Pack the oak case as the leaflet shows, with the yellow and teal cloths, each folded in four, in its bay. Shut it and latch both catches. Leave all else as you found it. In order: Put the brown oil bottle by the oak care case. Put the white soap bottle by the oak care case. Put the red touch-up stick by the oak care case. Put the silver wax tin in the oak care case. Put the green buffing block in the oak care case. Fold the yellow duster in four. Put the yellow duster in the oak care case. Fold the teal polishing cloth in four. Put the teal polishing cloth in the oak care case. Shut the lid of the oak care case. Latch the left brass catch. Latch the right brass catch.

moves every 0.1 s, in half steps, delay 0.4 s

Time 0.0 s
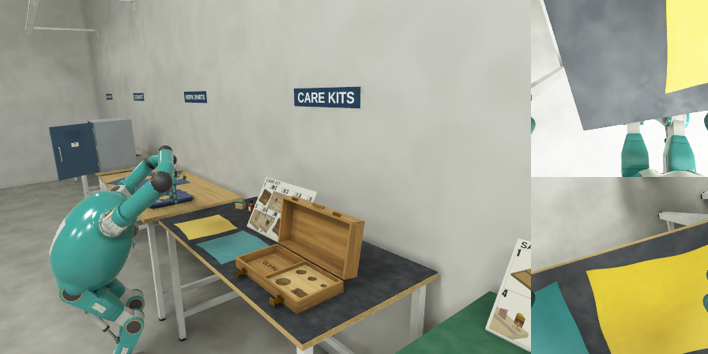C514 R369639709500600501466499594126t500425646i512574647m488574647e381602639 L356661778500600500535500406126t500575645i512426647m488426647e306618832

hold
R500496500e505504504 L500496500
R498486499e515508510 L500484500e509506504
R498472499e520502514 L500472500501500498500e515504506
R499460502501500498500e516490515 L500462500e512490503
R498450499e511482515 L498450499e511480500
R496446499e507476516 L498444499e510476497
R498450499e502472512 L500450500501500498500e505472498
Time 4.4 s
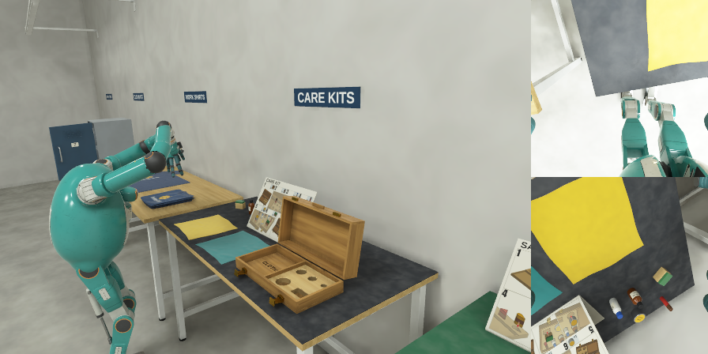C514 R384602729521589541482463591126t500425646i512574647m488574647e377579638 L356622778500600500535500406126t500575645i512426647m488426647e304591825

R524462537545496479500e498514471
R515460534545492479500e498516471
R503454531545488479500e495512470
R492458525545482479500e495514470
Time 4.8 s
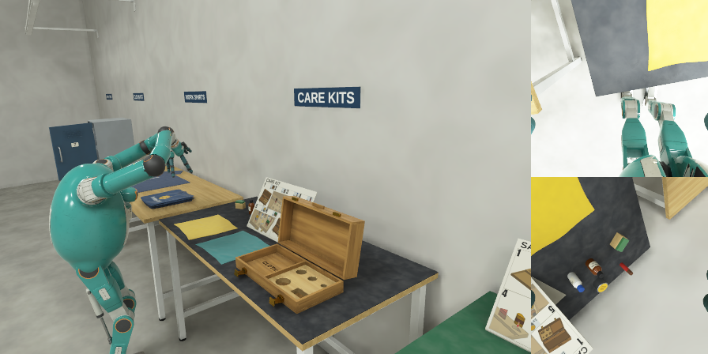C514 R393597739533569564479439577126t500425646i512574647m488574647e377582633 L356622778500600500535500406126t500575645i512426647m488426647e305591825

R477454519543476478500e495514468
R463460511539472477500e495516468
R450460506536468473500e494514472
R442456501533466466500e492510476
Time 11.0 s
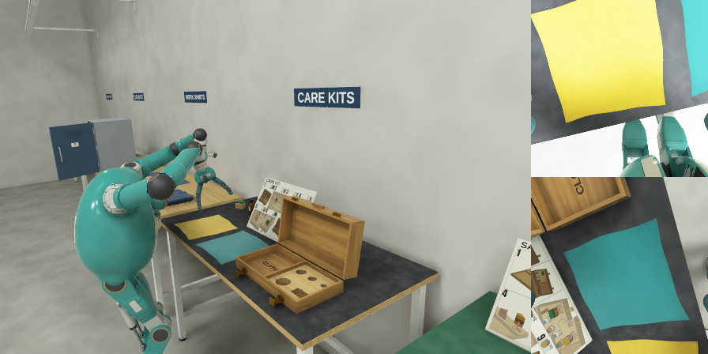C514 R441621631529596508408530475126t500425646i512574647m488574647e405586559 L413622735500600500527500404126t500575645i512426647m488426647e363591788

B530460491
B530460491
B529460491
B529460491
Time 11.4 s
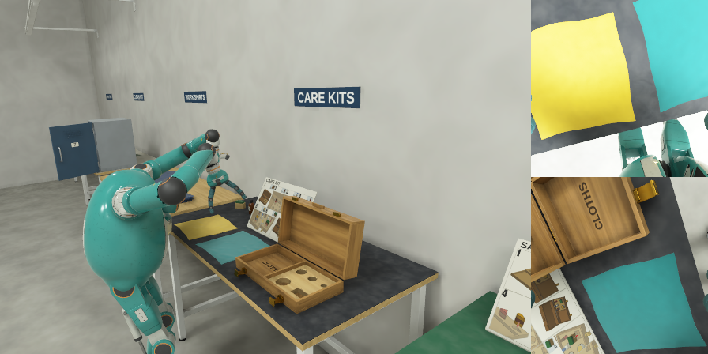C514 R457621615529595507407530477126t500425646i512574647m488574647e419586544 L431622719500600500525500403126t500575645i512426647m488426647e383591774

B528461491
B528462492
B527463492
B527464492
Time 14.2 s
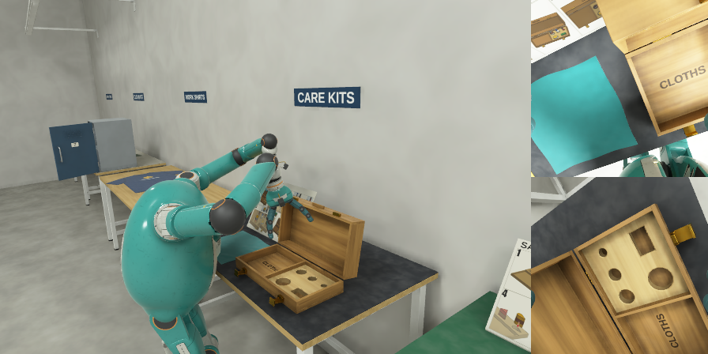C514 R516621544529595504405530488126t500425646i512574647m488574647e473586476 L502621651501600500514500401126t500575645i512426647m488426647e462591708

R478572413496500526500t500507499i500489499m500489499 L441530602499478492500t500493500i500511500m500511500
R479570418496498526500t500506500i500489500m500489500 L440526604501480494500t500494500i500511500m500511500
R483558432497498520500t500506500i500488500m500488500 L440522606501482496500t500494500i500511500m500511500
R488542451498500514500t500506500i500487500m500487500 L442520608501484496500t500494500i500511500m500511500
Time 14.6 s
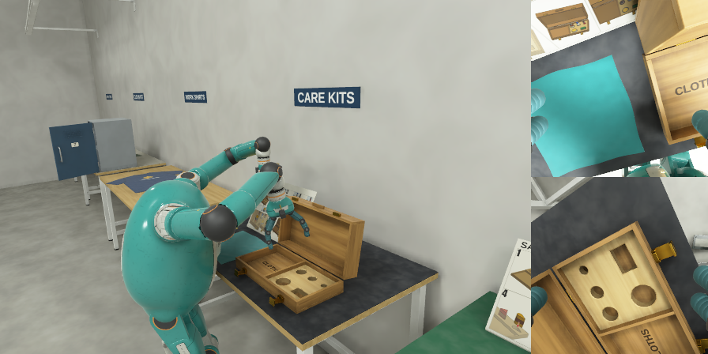C514 R513631534519598502403519487109t500436646i512563647m488563647e467588471 L495627663506600500525499403109t500564646i512438647m488438647e451591717

R494522475499500508500t500507500i500488500m500488500 L443518610500484498500t500493500i500511500m500511500
Rt500508500i500488500m500488500 L445518611500484498500t500492500i500511500m500511500
Rt500509500i500488500m500488500 L449516611500484498500t500491500i500511500m500511500
Rt500509500i500488500m500488500 L451516612500486498500t500491500i500510500m500510500e411470471
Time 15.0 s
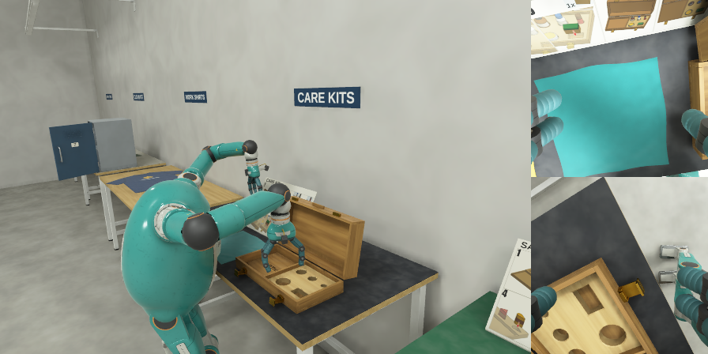C514 R509644517502600501401502486089t500443646i512550647m488550647e457591464 L483633686511599501539496408090t500556646i512450647m488450647e422590729

Rt500509500i500495500m500495500 L453516614500486500500t500491500i500505500m500505500e431482475
R500500500t500509500i500495500m500495500 L457516615502484500500t500492500i500504500m500504500
Rt500512500i500496500m500496500 L461518615502484500500t500490500
Rt500512500 L463516616502484500500t500497499i500505499m500505499
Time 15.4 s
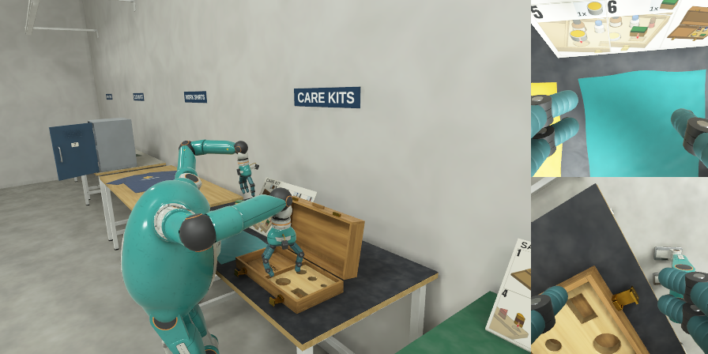C514 R508646515500600500401500486066t500452646i512536647m488536647e455591463 L471636711512599502550495413068t500548646i512462647m488462647e394581726

Rt500506499i500494499m500494499 L469520616502484500500t500488498i500511498m500511498
Rt500502500i500499500m500499500 L475524617502484500500t500497499i500502499m500502499
Rt500506499i500496499m500496499 L483528619504484501500t500488498i500506499m500506499
Rt500515497i500491498m500491498 L493532618504482501500t500502501i500495501m500495501
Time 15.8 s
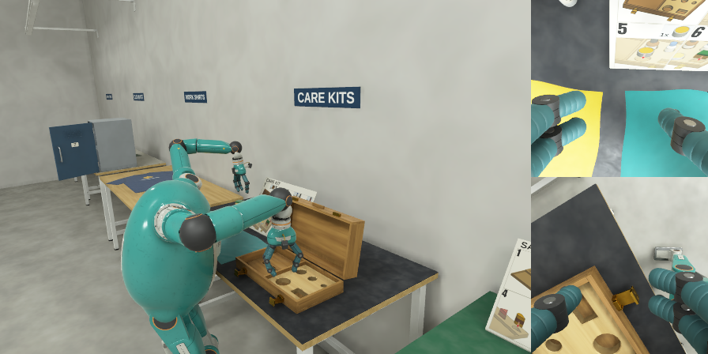C514 R508646515500600500401500486048t500464646i512529647m488529647e455591463 L462640736512599503559495419053t500537646i512467647m488467647e382578722

Rt500502500i500499500m500499500 L505538618504480501500
Ri500504501m500504501 L520544613506480501500t500505501
L538550603506480501500
L551552587506480501500
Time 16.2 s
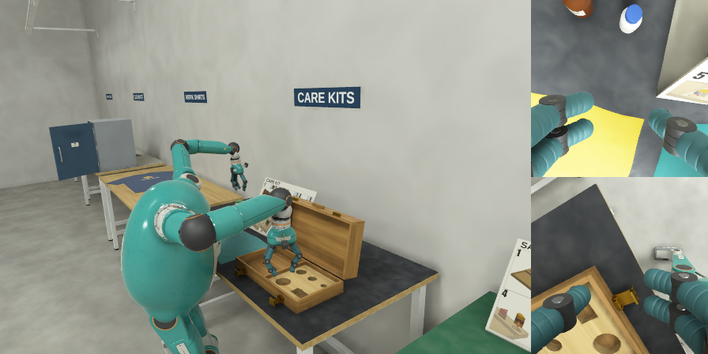C514 R508646515500600500401500486038t500471645i512526646m488526646e455591463 L457646762512599506569496427039t500529644i512473646m488473646e384579723

L551546561506482501500i500499500m500499500
L543532535504488501500
L526516514
L512506504502498500500
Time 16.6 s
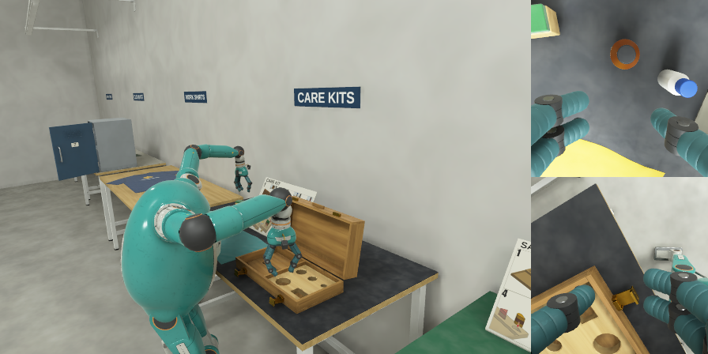C514 R508646515500600500401500486038t500472645i512527646m488527646e455591463 L463655786510599510579498438047t500533645i512469647m488469647e399587729

hold
hold
hold
hold
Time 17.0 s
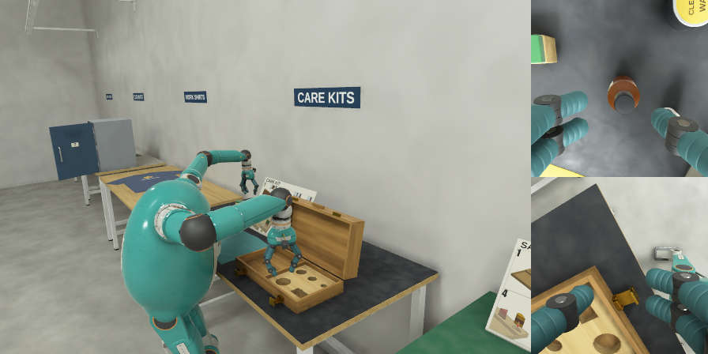C514 R508646515500600500401500486039t500471645i512528647m488528647e455591463 L470661793508599512583500444048t500533645i512468647m488468647e413597732

L501516496
L501532492
L501544492
L501546494
L501542496
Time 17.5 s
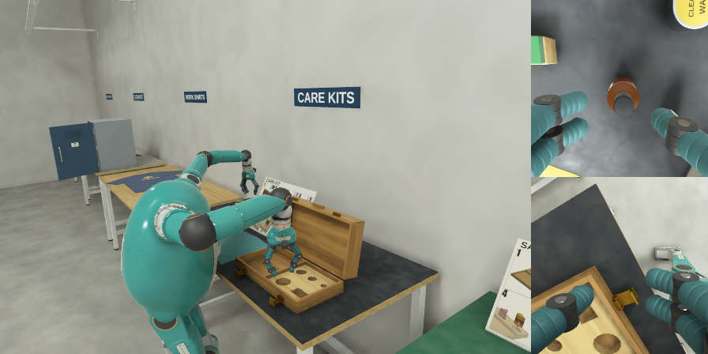C514 R508646515500600500401500486039t500471645i512528647m488528647e455591463 L470661793508599513583500444048t500533645i512468647m488468647e413597732

L500532498
L500518500
hold
hold
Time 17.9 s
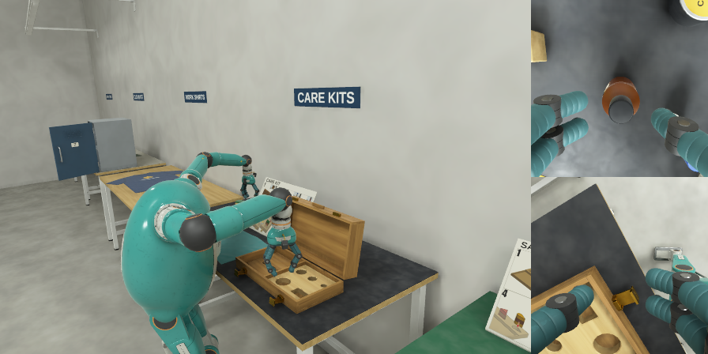C514 R508646515500600500401500486039t500471645i512528647m488528647e455591463 L470669791508599513583500444048t500533645i512468647m488468647e413599732

hold
Lt500495500i500505500m500505500
hold
Lt500495500i500505500m500505500
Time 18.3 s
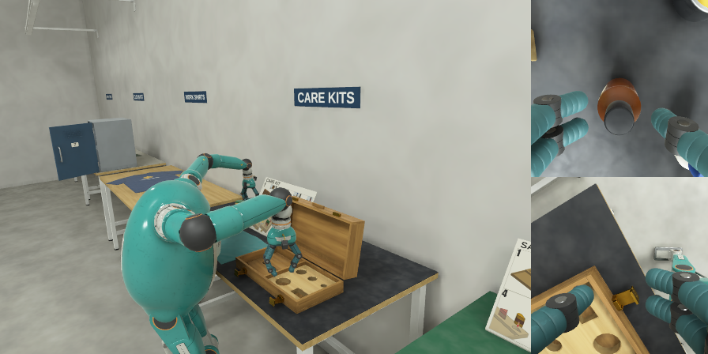C514 R508646515500600500401500486039t500471645i512528647m488528647e455591463 L470674791508599513583500444048t500533645i512468647m488468647e413600733

Lt500495500i500505500m500505500
Lt500495500i500505500m500505500
Lt500495500i500505500m500505500
Lt500495500i500505500m500505500
Lt500495500i500505500m500505500
Lt500495500i500505500m500505500
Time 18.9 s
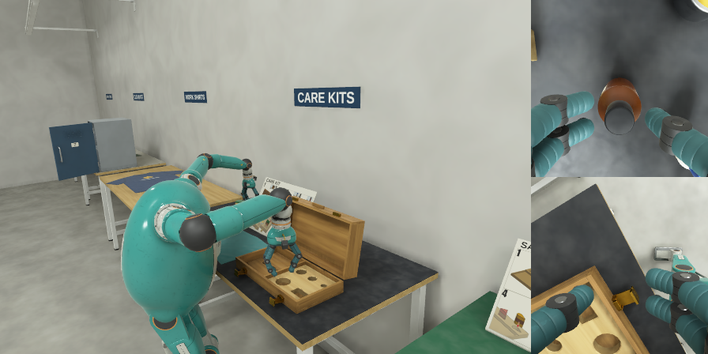C514 R508646515500600500401500486039t500471645i512528647m488528647e455591463 L470674791508599513583500444037t500528645i512473647m488473647e413600733

Lt500495500i500505500m500505500
Lt500495500i500505500m500505500
Lt500495500i500505500m500505500
Lt500495500i500505500m500505500
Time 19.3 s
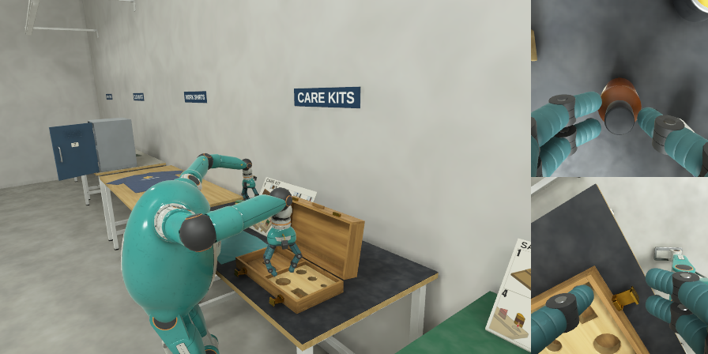C514 R508646515500600500401500486039t500471645i512528647m488528647e455591463 L470674791508599513583500444026t500522645i512479647m488479647e413600733

Lt500499500i500501500m500501500
Lt500495498i500503499m500503499
Lt500491496i500506497m500506497
Lt500488495i500508497m500508497
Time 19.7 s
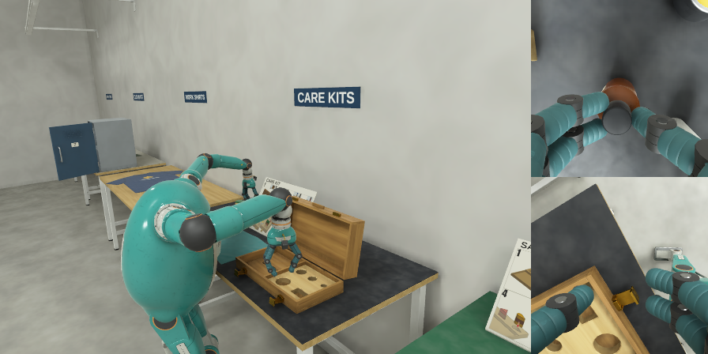C514 R508646515500600500401500486039t500471645i512528647m488528647e455591463 L470674791508599513583500444016t500517646i512484647m488484647e413600733

Lm500508497
Li500508497m500508497
hold
hold
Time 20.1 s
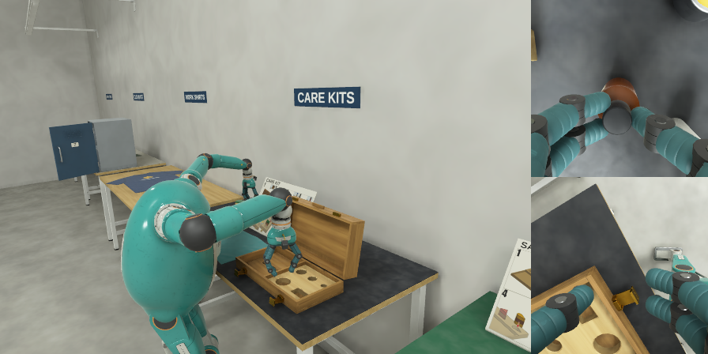C514 R508646515500600500401500486039t500471645i512528647m488528647e455591463 L470674791508599513583500444014t500516646i512485647m488485647e413600733

L498478500
L492454497
L473432479498498502500
L457422454495498505500
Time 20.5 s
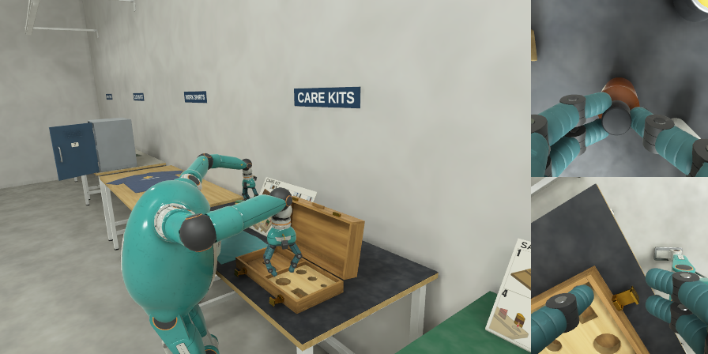C514 R508646515500600500401500486039t500471645i512528647m488528647e455591463 L470674791508599513583500444013t500515645i512486646m488486646e413600733

L453426427495498507500
L461438404
L476450389497500506500e431458477
L489458381495498505500
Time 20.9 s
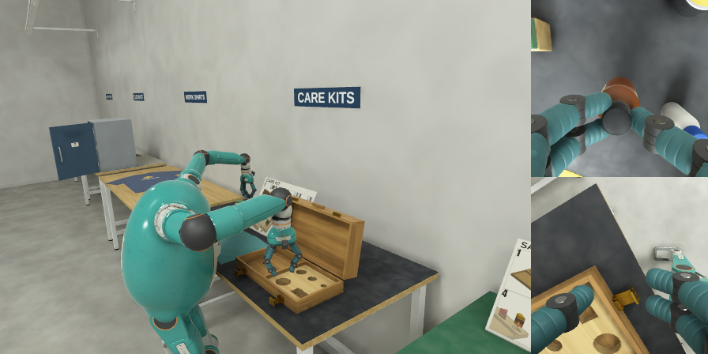C514 R508646516500600500401500486039t500471645i512528647m488528647e455591463 L466663788507599512584501445013t500515645i512486646m488486646e409596732

L504468379
L510476376496498501500
L520480376
L524484376
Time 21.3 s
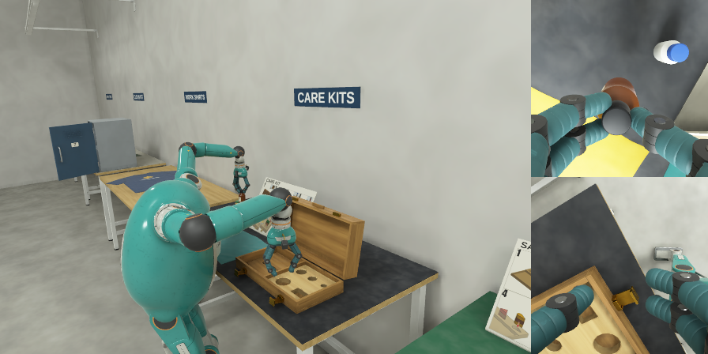C514 R508646515500600500401500486039t500471645i512528647m488528647e455591463 L459651767503599510584503446012t500515645i512486646m488486646e393583727

L530486377496500499500
L534488378
L536492378496500499500
L538494381496500497500
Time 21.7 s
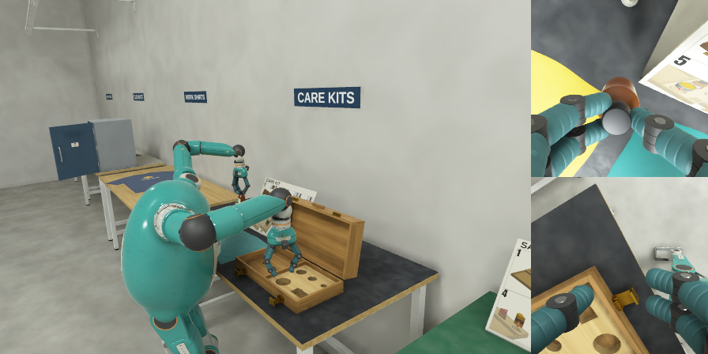C514 R508646515500600500401500486039t500471645i512528647m488528647e455591463 L461646741502600508585503447012t500515645i512486646m488486646e387580724

L540494381
L542494381498500498500
L544496382498498498500e611536512
L546498382498498498500
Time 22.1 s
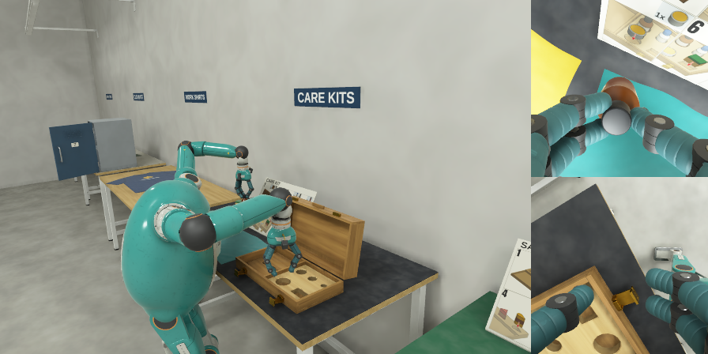C514 R508646515500600500401500486039t500471645i512528647m488528647e455591463 L468643714503600507585502447012t500515645i512486646m488486646e392581726

L545498384498500498500
L545498384498500498500
L547500384498500498500e633520455
L549502384498500498500
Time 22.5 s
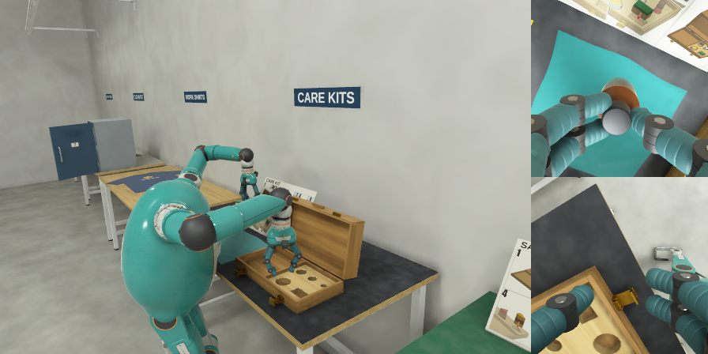C514 R508646515500600500401500486039t500471645i512528647m488528647e455591463 L477642688504600507585500447012t500515645i512486646m488486646e412589730

L549502384499500496500
L549508384
L551506387
L553506385498500498500
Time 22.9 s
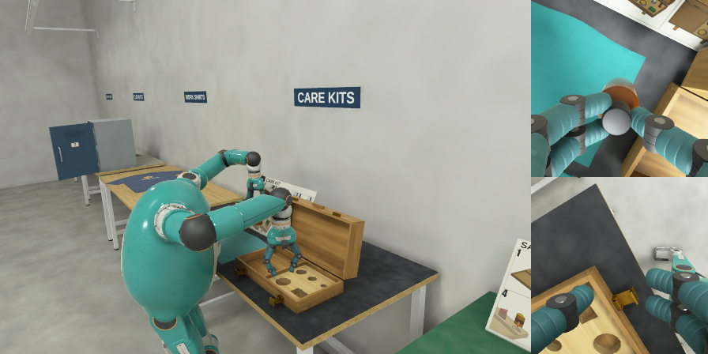C514 R508646515500600500401500486039t500471645i512528647m488528647e455591463 L487642662506600506585499447012t500515645i512486646m488486646e442595724

L553506385499500496500
L555510387501500496500
L557512388
L557514388500502498500
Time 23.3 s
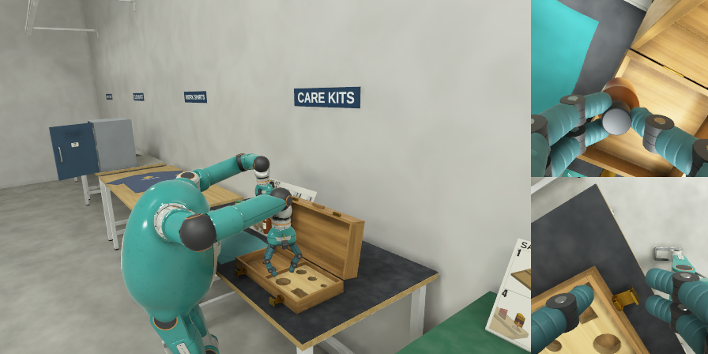C514 R508646515500600500401500486039t500471645i512528647m488528647e455591463 L496643641507600507585498447012t500515645i512486646m488486646e466598706

L561518390501502496500
L564524395503502496500
L566534403502502498500
L566542418504504501500
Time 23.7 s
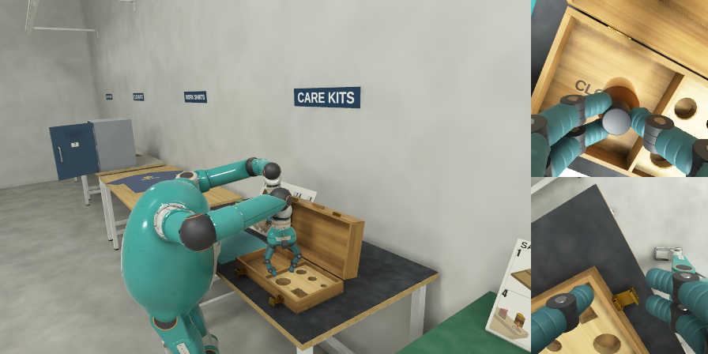C514 R508646515500600500401500486039t500471645i512528647m488528647e455591463 L510646613508599508585497447012t500515645i512486646m488486646e481599682

L554544454504504501500
L536540490504502501500
L519524505
L507510505
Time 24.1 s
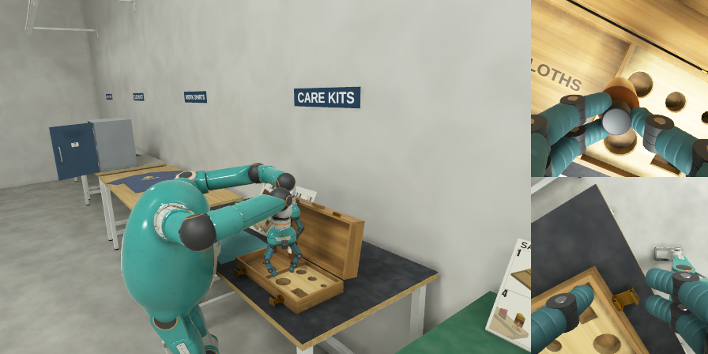C514 R508646515500600500401500486039t500471645i512528647m488528647e455591463 L523652590509599510584498446012t500515645i512486646m488486646e487601656

hold
hold
L500512500500500502500
L502526502
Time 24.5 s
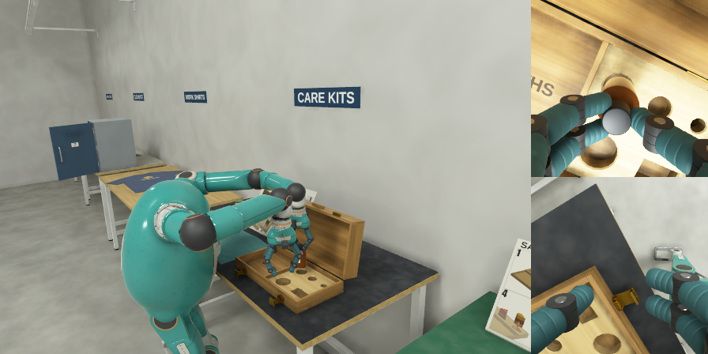C514 R508646515500600500401500486039t500471645i512528647m488528647e455591463 L530659587508599513583500445012t500515645i512486646m488486646e487604644

L500528502
L500520500
L500518500
L500522500
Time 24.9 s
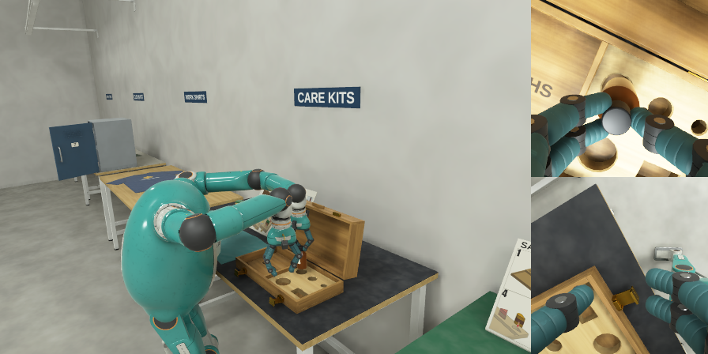C514 R508646515500600500401500486039t500471645i512528647m488528647e455591463 L530660587508599513583500445012t500515645i512486646m488486646e487605645

L500524500
L500524500
L500516500
hold
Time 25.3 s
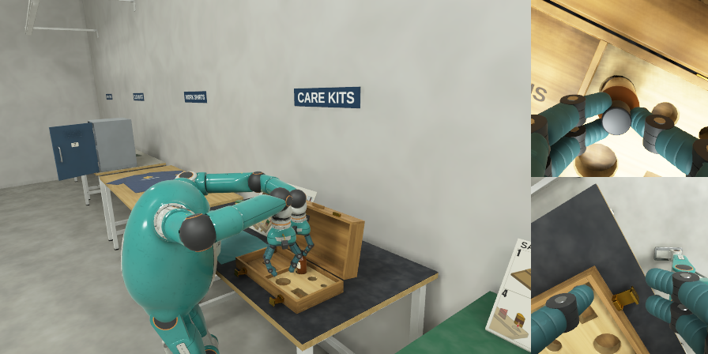C514 R508646515500600500401500486039t500471645i512528647m488528647e455591463 L530666588508599513583501445012t500515645i512486646m488486646e488608645

hold
hold
L500500500500500502500t500494498i500504499m500504499
L500498500t500501500i500501500m500501500
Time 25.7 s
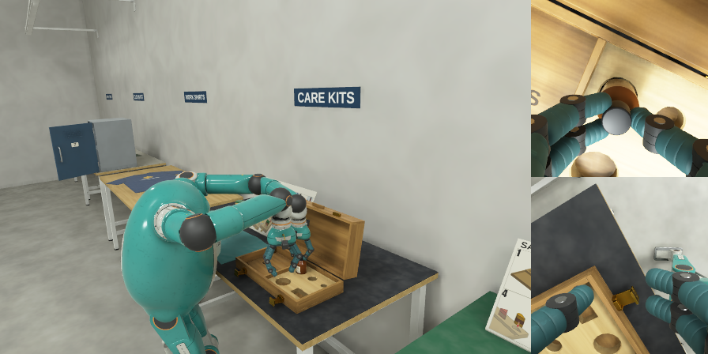C514 R508646515500600500401500486039t500471645i512528647m488528647e455591463 L530670588508599513583501445012t500515645i512486646m488486646e488611645

Lt500502500i500498500m500498500
Lt500503500i500497500m500497500
Lt500503500i500496500m500496500
Lt500507500i500492500m500492500
Lt500514500i500485500m500485500
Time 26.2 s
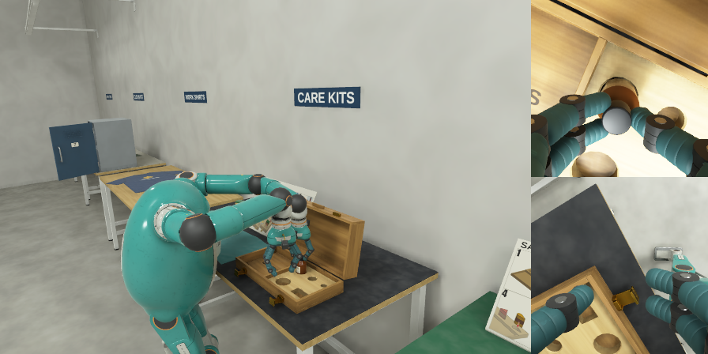C514 R508646515500600500401500486039t500471645i512528647m488528647e455591463 L530670587507599512583501445014t500517646i512485647m488485647e488611644

Lt500513500
hold
hold
hold
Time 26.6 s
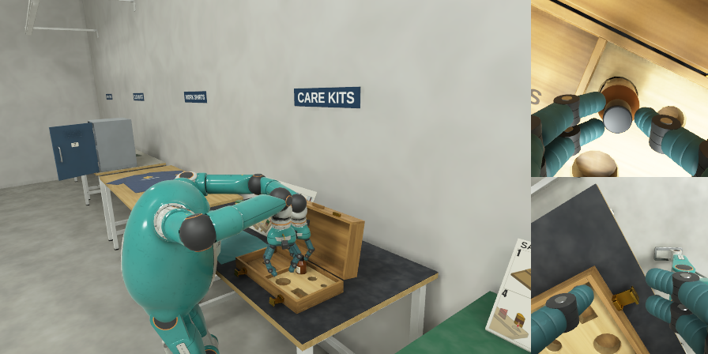C514 R508646515500600500401500486039t500471645i512528647m488528647e455591463 L530670587507599512583501445022t500520646i512481647m488481647e488611644

hold
L500490500
L500470500
L495446503
L488430510502500498500
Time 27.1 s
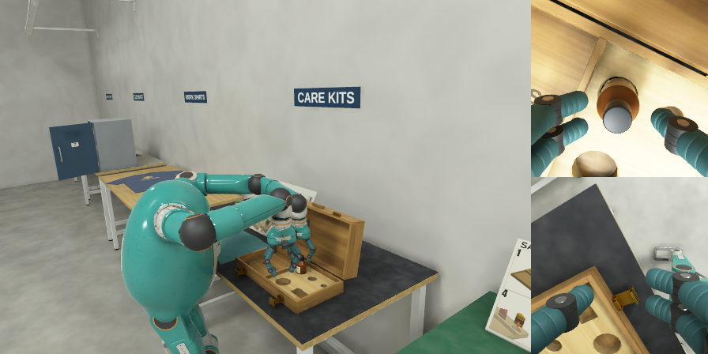C514 R508646515500600500401500486039t500471645i512528647m488528647e455591463 L530670587507599512583501445048t500533646i512468647m488468647e488611644

L467428527500496498500
L441436551500492498500
L423448575500490498500
L419460586500490500500e482466609
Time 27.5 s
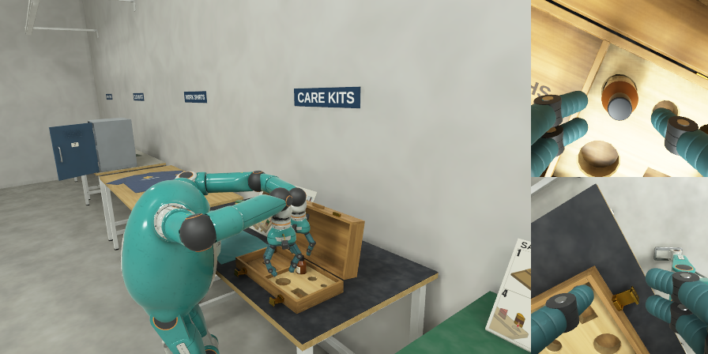C514 R508646515500600500401500486039t500471645i512528647m488528647e455591463 L530662588507599512583501445048t500533646i512468647m488468647e488607645

L422470593500492500500e472456609
L425476597500492500500e462464609
L429478600498490502500
L433482602498490502500
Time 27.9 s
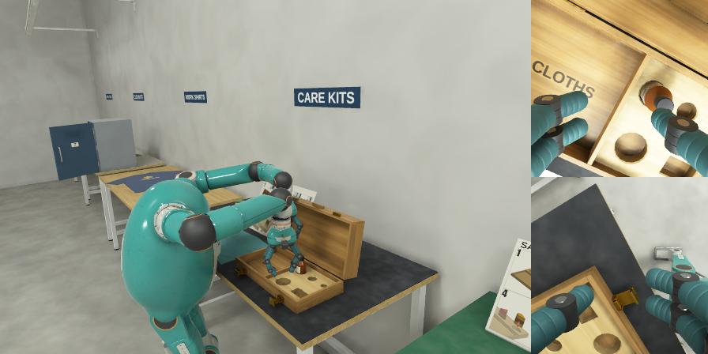C514 R508646515500600500401500486039t500471645i512528647m488528647e455591463 L519650598509599513586499449048t500533646i512468647m488468647e487599660

L436488607500492502500
L439488610500494502500
L443490610498494502500
L447492611498492502500
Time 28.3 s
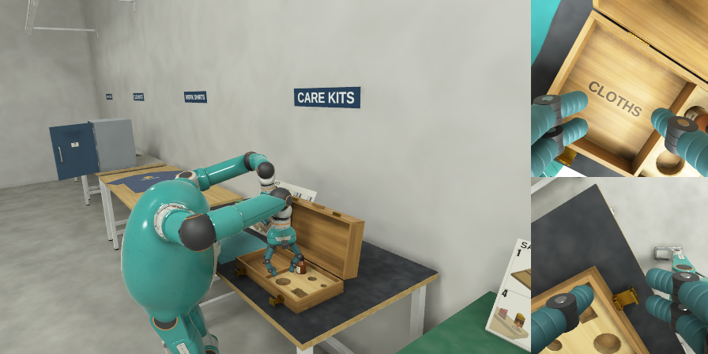C514 R508646515500600500401500486039t500471645i512528647m488528647e455591463 L501644621509599512589497455048t500533646i512468647m488468647e479592684

L449494613500492502500
L451496614500494502500e374488577
L455498614498496502500e362486563
L457498615498494502500e356494551
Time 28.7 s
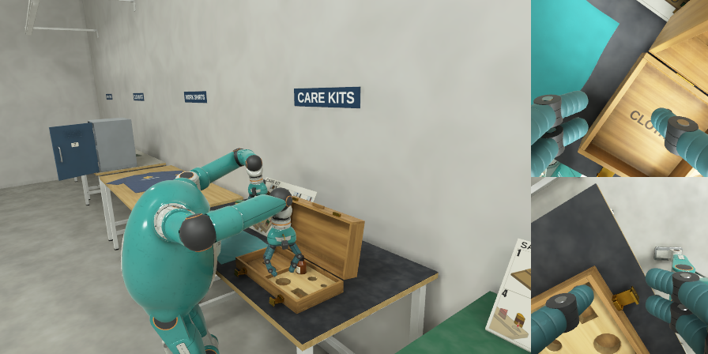C514 R508646515500600500401500486039t500471645i512528647m488528647e455591463 L488641645509599510591496460048t500533646i512468647m488468647e463591707

L459498617500494502500e354488535
L461500617500494502500
L464502618498494502500
L467502616498496502500
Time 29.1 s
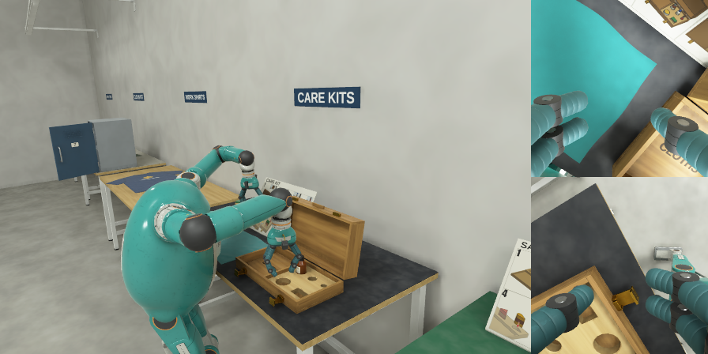C514 R508646515500600500401500486039t500471645i512528647m488528647e455591463 L479641667507599509593496463048t500533646i512468647m488468647e436589725

L469504616498496502500
L470506619498496502500
L472506621500496502500
L476508620500494502500e465496488
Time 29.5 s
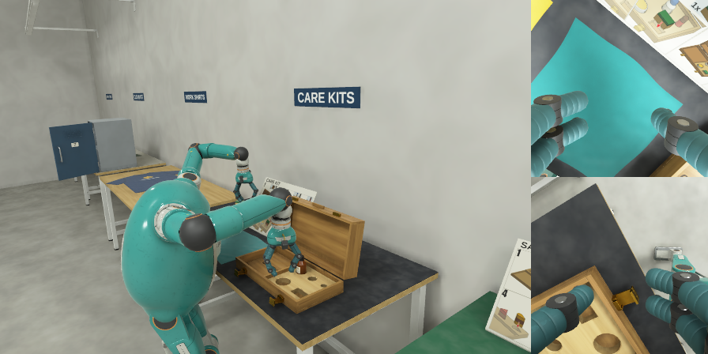C514 R508646515500600500401500486039t500471645i512528647m488528647e455591463 L471641693506600507595496468048t500533646i512468647m488468647e405586729

L482512621498494502500
L486514621498496502500
L490518622498496502500
L499524619498496502500
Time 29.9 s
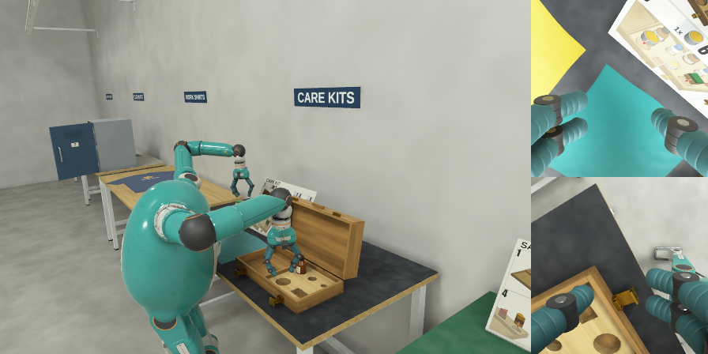C514 R508646515500600500401500486039t500471645i512528647m488528647e455591463 L464642722505600505596497471048t500533646i512468647m488468647e388581725

L512530615500494502500
L528538612499494504500
L550548593497496504500
L570556566498496502500
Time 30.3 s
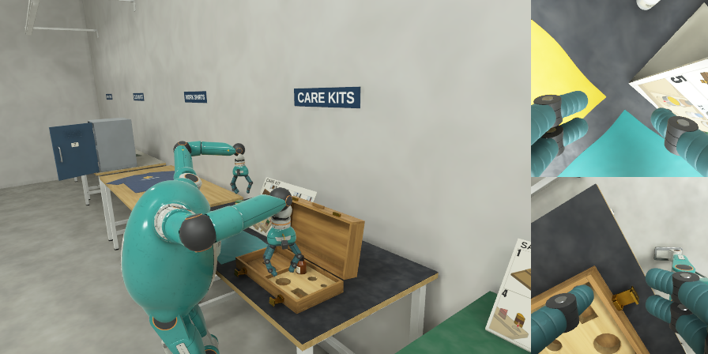C514 R508646515500600500401500486039t500471645i512528647m488528647e455591463 L461646748503600502597497475048t500533646i512468647m488468647e387582725

L573552536500496502500
L561538510502498502500
L541522497
hold
